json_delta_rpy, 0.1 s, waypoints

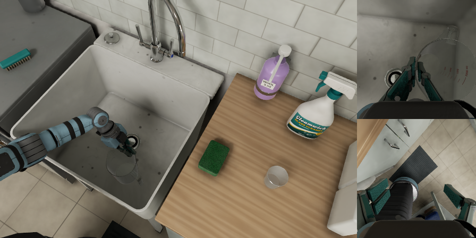R 551 -212 962, 0 0 -100, 0 -100 0, 120. L 392 443 672, 28 -29 -91, -64 -76 4, 4. Camera 470 -2 1709, 13 46 -88, 96 -28 0

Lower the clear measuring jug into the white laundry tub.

{"right": {"position": {"x": 0.6, "y": 0.8, "z": -0.1}, "rotation": {"roll": 0.0, "pitch": 0.0, "yaw": -0.1}}, "left": {"position": {"x": 0.6, "y": -0.1, "z": -0.2}, "rotation": {"roll": -0.3, "pitch": 0.1, "yaw": -0.1}, "grip": 0.00}}
